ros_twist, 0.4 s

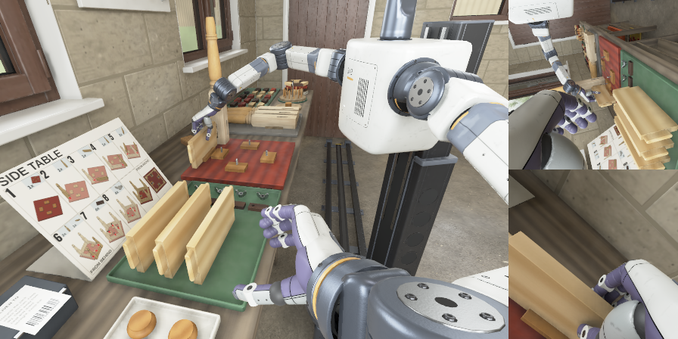R 586 -386 870, 2 1 -100, 97 -25 1, 15, tips 15 31 124, 21 61 126, 4 60 126, -13 58 122, -28 58 109. L 471 463 1021, 67 -53 -53, 59 81 -7, 73, tips 15 -3 125, 21 -91 126, 4 -91 126, -12 -91 122, -27 -91 109. Base. Camera 504 703 1284, -10 -87 -47, -99 14 -3

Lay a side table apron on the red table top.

right_twist: {linear: {x: -0.002, y: -0.001, z: -0.010}, angular: {x: 0.01, y: 0.00, z: -0.02}}
right_gripper: {position: 0.000}
right_thumb: {thumb_x: 0.000, thumb_y: 0.000, thumb_z: 0.000}
right_index: {index_x: 0.000, index_y: 0.000, index_z: 0.000}
right_middle: {middle_x: 0.000, middle_y: 0.000, middle_z: 0.000}
right_ring: {ring_x: 0.000, ring_y: 0.000, ring_z: 0.000}
right_little: {little_x: 0.000, little_y: 0.000, little_z: 0.000}
left_twist: {linear: {x: 0.000, y: 0.000, z: 0.000}, angular: {x: 0.00, y: 0.00, z: 0.00}}
left_gripper: {position: 0.072}
left_thumb: {thumb_x: 0.000, thumb_y: 0.000, thumb_z: 0.000}
left_index: {index_x: 0.000, index_y: 0.000, index_z: 0.000}
left_middle: {middle_x: 0.000, middle_y: 0.000, middle_z: 0.000}
left_ring: {ring_x: 0.000, ring_y: 0.000, ring_z: 0.000}
left_little: {little_x: 0.000, little_y: 0.000, little_z: 0.000}
cmd_vel: {linear: {x: 0.000, y: 0.000}, angular: {z: 0.000}}
